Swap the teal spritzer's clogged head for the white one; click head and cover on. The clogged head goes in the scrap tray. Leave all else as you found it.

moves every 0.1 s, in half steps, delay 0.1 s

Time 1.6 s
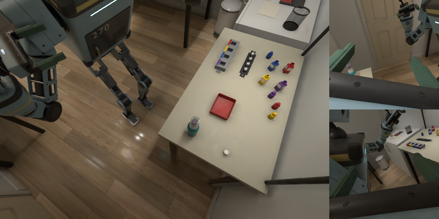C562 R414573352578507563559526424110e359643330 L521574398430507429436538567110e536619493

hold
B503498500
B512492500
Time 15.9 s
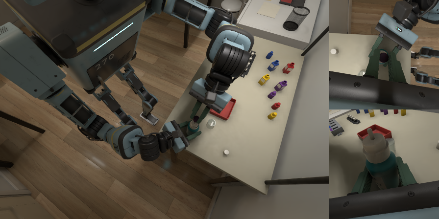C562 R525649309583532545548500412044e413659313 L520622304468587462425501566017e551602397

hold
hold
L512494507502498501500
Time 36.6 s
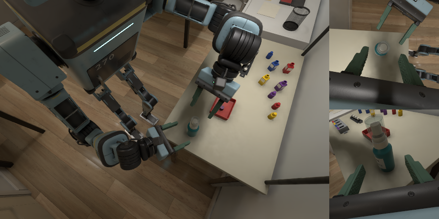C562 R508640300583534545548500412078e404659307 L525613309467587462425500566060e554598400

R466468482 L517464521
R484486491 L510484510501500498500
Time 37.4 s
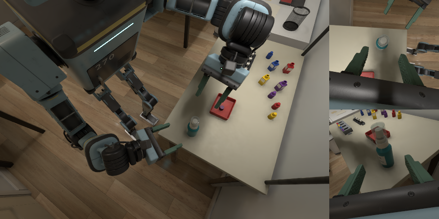C562 R502635297582534545548500412078e401658303 L528607313468587463425500566060e555593403

hold
hold
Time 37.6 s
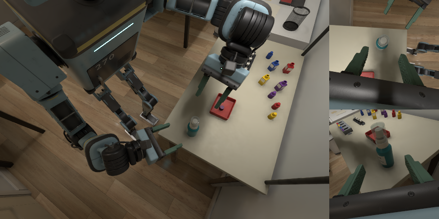C562 R502635297582534545548500412078e401658303 L528607313468587463425500566060e555593403

hold
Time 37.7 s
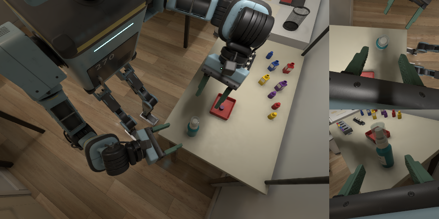C562 R502635297582534545548500412078e401658303 L528607313468587463425500566060e555593403

hold
hold
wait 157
done
